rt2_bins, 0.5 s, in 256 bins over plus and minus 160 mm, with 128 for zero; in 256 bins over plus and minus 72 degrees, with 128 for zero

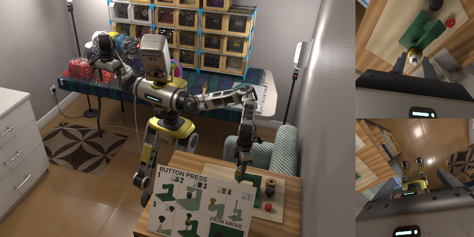R 328 -92 455, 0 0 -100, 0 -100 0, 110. L 268 597 183, 1 0 -100, 73 68 1, 42. Base. Camera 1332 927 1221, -69 -43 -58, -53 85 0

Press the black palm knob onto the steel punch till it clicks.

0 128 128 128 128 128 128 0 107 166 137 117 119 141 116 128 128 128
